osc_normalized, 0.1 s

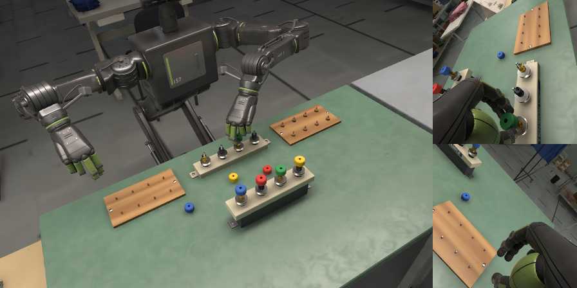R 401 -465 147, -1 0 -100, 99 15 -1, 25, tips 15 27 125, 23 66 125, 6 67 125, -10 41 66, -21 38 59. L 481 -45 81, 1 0 -100, -44 90 0, 19, tips 15 -29 124, 24 -63 126, 7 -63 126, -10 -42 56, -22 -42 51. Base. Camera 1113 -467 743, -65 35 -67, 55 83 -10

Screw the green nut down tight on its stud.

[0.000, 0.000, 0.000, 0.000, 0.000, 0.000, 0.48, 0.000, 0.000, 0.000, 0.000, 0.000, 0.000, 0.000, 0.000, 0.000, 0.000, 0.000, 0.000, 0.000, 0.000, 0.000, 0.003, 0.000, 0.003, -0.002, 0.000, -0.281, 0.91, 0.000, 0.000, 0.000, 0.000, 0.000, 0.000, 0.000, 0.000, 0.000, 0.000, 0.000, 0.000, 0.000, 0.000, 0.000, 0.000, 0.000, 0.000]
